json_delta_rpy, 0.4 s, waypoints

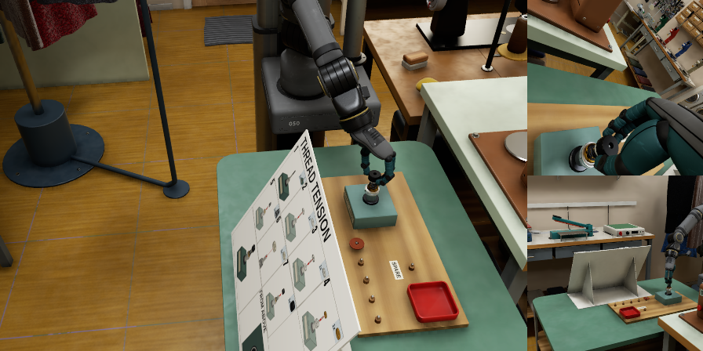R 512 69 120, 0 0 -100, 79 62 0, 20, tips 12 20 104, 21 53 106, 6 54 106. Base. Camera 1277 -230 840, -74 7 -67, 11 99 -2

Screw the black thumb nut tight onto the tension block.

{"arm": {"position": {"x": -0.8, "y": -1.0, "z": -1.5}, "rotation": {"roll": -0.7, "pitch": 0.1, "yaw": -36.8}, "grip": 0.03, "thumb": {"thumb_x": 2.1, "thumb_y": 17.5, "thumb_z": -4.1}, "index": {"index_x": -2.2, "index_y": -8.7, "index_z": -3.3}, "middle": {"middle_x": -1.0, "middle_y": -6.3, "middle_z": -3.5}}, "base": {"forward": 0.2, "left": 0.2, "turn_left": 0.0}}
